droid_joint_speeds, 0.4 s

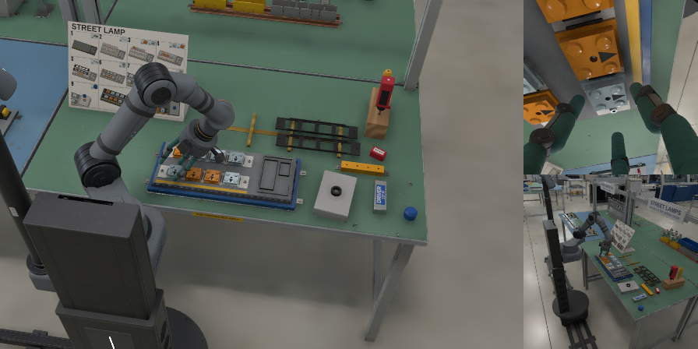R joints -36 93 33 109 -4 79 150, 382 -52 74, 0 53 -85, -87 -42 -26, 64. Torso joints 688. Base. Camera -782 -449 1453, 65 6 -76, 14 -99 3

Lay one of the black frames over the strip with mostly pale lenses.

[0.07, -0.07, -0.20, -0.02, -0.12, 0.26, -0.02, 0.50, 0.000, 0.000, 0.000, 0.000]
